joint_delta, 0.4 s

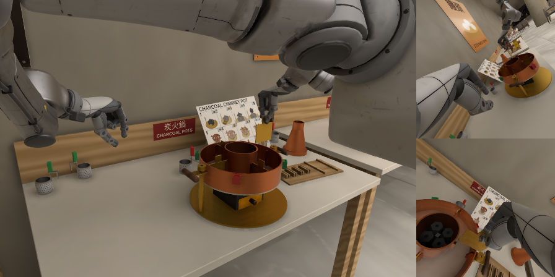R joints 91 61 -123 137 18 -67 124, 546 -169 293, 7 1 -100, 100 -2 7, 0, tips 17 43 133, 18 55 135, 7 49 67, -11 46 60. L joints 58 92 -97 103 9 37 55, 548 361 318, 18 -38 -91, -38 82 -42, 8, tips 16 -33 134, 17 -67 136, 7 -47 80, -11 -43 71. Torso joints 861. Base. Camera -162 586 577, 77 -55 -34, -57 -82 3

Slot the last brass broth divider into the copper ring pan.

R468477498478474491516500t504535481i508463477m500499501r500499501 L499500500499501501498499t500500500i500500500m500500500r500500500 B500500500
